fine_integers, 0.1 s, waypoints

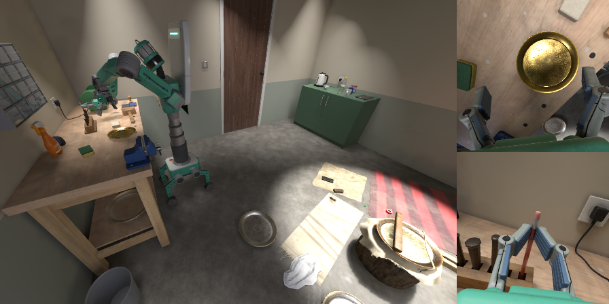R 661 -260 1034, 99 16 -5, 16 -99 0, 8. L 466 105 1070, 16 -14 -98, -69 -73 0, 116. Base. Camera 301 1504 1515, -42 -71 -57, -86 50 1
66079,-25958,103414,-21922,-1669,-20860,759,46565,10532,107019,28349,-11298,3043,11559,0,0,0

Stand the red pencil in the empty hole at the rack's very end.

66127,-25969,103214,-21945,-1643,-20816,2590,46615,10401,106991,28355,-11301,3033,11561,3,24,-1
